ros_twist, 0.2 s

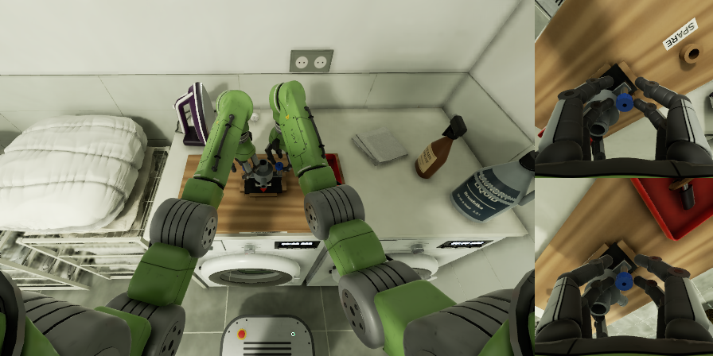R 615 -53 127, 0 0 -100, -63 -77 1, 29, tips 18 -23 146, 18 22 146, -18 23 147, -18 -23 147. L 581 81 128, 0 0 -100, 63 77 0, 29, tips 18 23 146, 18 -22 147, -18 -23 147, -18 23 147. Base. Head 0 54. Camera 108 0 744, 58 0 -82, 0 -100 0

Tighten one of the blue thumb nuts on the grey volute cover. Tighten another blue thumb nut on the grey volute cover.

right_twist: {linear: {x: -0.007, y: -0.009, z: 0.000}, angular: {x: 0.00, y: -0.04, z: -0.60}}
right_gripper: {position: 0.021}
right_thumb: {thumb_x: 0.000, thumb_y: 0.018, thumb_z: 0.000}
right_index: {index_x: 0.000, index_y: -0.016, index_z: 0.000}
right_middle: {middle_x: 0.000, middle_y: -0.022, middle_z: -0.001}
right_ring: {ring_x: 0.000, ring_y: 0.018, ring_z: 0.000}
left_twist: {linear: {x: 0.012, y: 0.005, z: -0.004}, angular: {x: 0.00, y: 0.00, z: -0.60}}
left_gripper: {position: 0.020}
left_thumb: {thumb_x: 0.000, thumb_y: -0.022, thumb_z: -0.001}
left_index: {index_x: 0.000, index_y: 0.018, index_z: 0.000}
left_middle: {middle_x: 0.000, middle_y: 0.013, middle_z: 0.000}
left_ring: {ring_x: 0.000, ring_y: -0.014, ring_z: 0.000}
cmd_vel: {linear: {x: 0.000, y: 0.000}, angular: {z: 0.00}}
head: {pan: 0.00, tilt: 0.00}
